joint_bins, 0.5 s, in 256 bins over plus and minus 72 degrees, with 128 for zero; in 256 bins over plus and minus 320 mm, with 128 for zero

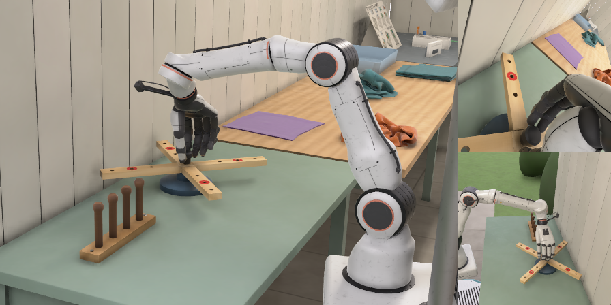R joints 20 20 85 -62 85 65, 589 -327 903, -1 1 -100, -15 -99 -1, 38, tips 22 36 177, 30 97 178, 6 95 178, -18 95 172, -39 99 155. Torso joints 326. Camera 226 1677 1548, 11 -95 -30, -99 -13 4

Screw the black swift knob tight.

142 110 151 172 67 64 71 128 128 128 128 128 128 128 128 128 128 128 128 128 128 128 128
